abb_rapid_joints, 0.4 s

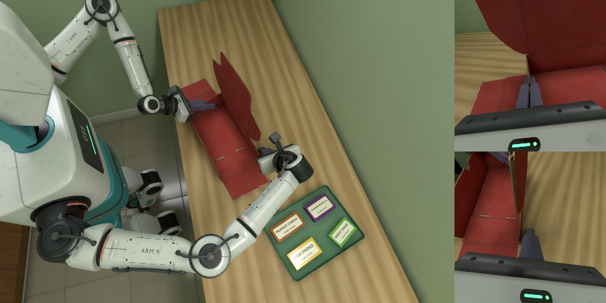R joints 82 36 -83 56 -61 75 -72, 611 -172 893, 5 61 -79, 100 -8 0, 0. L joints 111 19 -135 124 -153 73 130, 538 103 887, 84 -1 -55, -1 -100 0, 2. Torso joints 313. Base. Camera 353 -449 1685, 17 39 -91, 89 -46 -3
T_ROB_R: MoveAbsJ [82.4,36.4,-82.5,55.8,-61.0,75.0,-71.7], vmax, fine, tool0;
T_ROB_R: g_MoveTo 0.0;
T_ROB_L: MoveAbsJ [110.9,18.9,-135.1,123.8,-153.3,73.5,129.9], vmax, fine, tool0;
T_ROB_L: g_MoveTo 2.3;
Set_torso [313.0];
Set_base [0.0,0.0,0.0];

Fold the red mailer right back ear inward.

T_ROB_R: MoveAbsJ [79.9,46.9,-82.7,75.8,-64.3,65.9,-66.0], vmax, fine, tool0;
T_ROB_R: g_MoveTo 0.4;
T_ROB_L: MoveAbsJ [110.9,19.0,-135.1,123.9,-153.5,73.4,130.0], vmax, fine, tool0;
T_ROB_L: g_MoveTo 0.0;
